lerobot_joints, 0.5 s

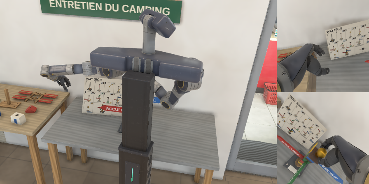R joints -40 43 -34 82 -9 -95 50, 395 214 1089, 6 0 -100, 94 32 6, 31, tips 14 21 124, 23 67 126, 7 65 126, -10 43 56, -22 42 51. L joints 60 71 81 39 -30 -96 -72, 314 683 1039, 15 -40 -91, -94 -35 0, 56, tips 15 -12 125, 24 -82 125, 6 -83 125, -10 -40 66, -21 -40 59. Torso joints 744. Base. Camera -1131 -315 1938, 84 26 -48, 31 -95 3
{"right_j1.pos": -40.0, "right_j2.pos": 43.4, "right_j3.pos": -34.3, "right_j4.pos": 82.2, "right_j5.pos": -9.2, "right_j6.pos": -94.5, "right_j7.pos": 49.6, "right_grip.pos": 32, "right_thumb_x.pos": 13.8, "right_thumb_y.pos": 20.7, "right_thumb_z.pos": 124.1, "right_index_x.pos": 23.2, "right_index_y.pos": 67.5, "right_index_z.pos": 125.5, "right_middle_x.pos": 6.5, "right_middle_y.pos": 65.2, "right_middle_z.pos": 125.7, "right_ring_x.pos": -10.1, "right_ring_y.pos": 42.8, "right_ring_z.pos": 55.9, "right_little_x.pos": -21.8, "right_little_y.pos": 41.7, "right_little_z.pos": 50.8, "left_j1.pos": 60.2, "left_j2.pos": 71.0, "left_j3.pos": 81.1, "left_j4.pos": 39.3, "left_j5.pos": -29.7, "left_j6.pos": -95.7, "left_j7.pos": -72.0, "left_grip.pos": 58, "left_thumb_x.pos": 14.7, "left_thumb_y.pos": -11.7, "left_thumb_z.pos": 124.5, "left_index_x.pos": 23.9, "left_index_y.pos": -82.2, "left_index_z.pos": 125.3, "left_middle_x.pos": 6.5, "left_middle_y.pos": -82.6, "left_middle_z.pos": 125.2, "left_ring_x.pos": -9.8, "left_ring_y.pos": -40.3, "left_ring_z.pos": 66.1, "left_little_x.pos": -21.1, "left_little_y.pos": -39.5, "left_little_z.pos": 59.3, "t1.pos": 743.8, "forward.pos": 0.0, "left.pos": 0.0, "turn_left.pos": 0.0}

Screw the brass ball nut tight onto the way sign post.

{"right_j1.pos": -28.3, "right_j2.pos": 43.4, "right_j3.pos": -34.9, "right_j4.pos": 85.1, "right_j5.pos": 18.4, "right_j6.pos": -82.7, "right_j7.pos": 9.8, "right_grip.pos": 76, "right_thumb_x.pos": 15.0, "right_thumb_y.pos": 2.1, "right_thumb_z.pos": 124.2, "right_index_x.pos": 23.2, "right_index_y.pos": 90.8, "right_index_z.pos": 125.7, "right_middle_x.pos": 6.5, "right_middle_y.pos": 91.0, "right_middle_z.pos": 124.9, "right_ring_x.pos": -10.1, "right_ring_y.pos": 40.4, "right_ring_z.pos": 63.6, "right_little_x.pos": -21.9, "right_little_y.pos": 40.7, "right_little_z.pos": 56.4, "left_j1.pos": 60.3, "left_j2.pos": 71.0, "left_j3.pos": 81.1, "left_j4.pos": 39.1, "left_j5.pos": -29.7, "left_j6.pos": -95.6, "left_j7.pos": -71.9, "left_grip.pos": 58, "left_thumb_x.pos": 14.8, "left_thumb_y.pos": -11.8, "left_thumb_z.pos": 124.6, "left_index_x.pos": 24.0, "left_index_y.pos": -83.0, "left_index_z.pos": 125.1, "left_middle_x.pos": 6.5, "left_middle_y.pos": -82.4, "left_middle_z.pos": 125.1, "left_ring_x.pos": -9.8, "left_ring_y.pos": -40.3, "left_ring_z.pos": 66.3, "left_little_x.pos": -20.8, "left_little_y.pos": -39.5, "left_little_z.pos": 59.2, "t1.pos": 743.7, "forward.pos": 0.2, "left.pos": 0.0, "turn_left.pos": 0.0}
